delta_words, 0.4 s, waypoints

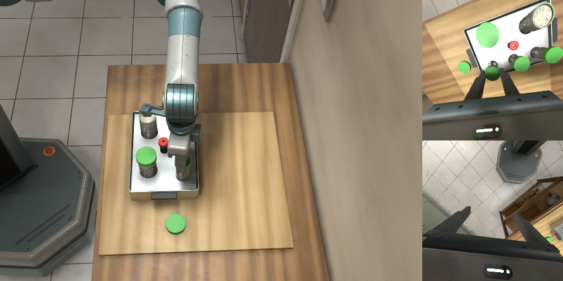R -618 931 357, 0 100 0, 73 0 68, 128. L -30 1108 634, 1 100 0, 12 0 99, 42. Base. Camera 1252, 3 85 53, 100 -4 0

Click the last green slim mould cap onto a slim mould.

R left 1 L left 1 down 19 away 1 tipaway 0 close 10 B500500500
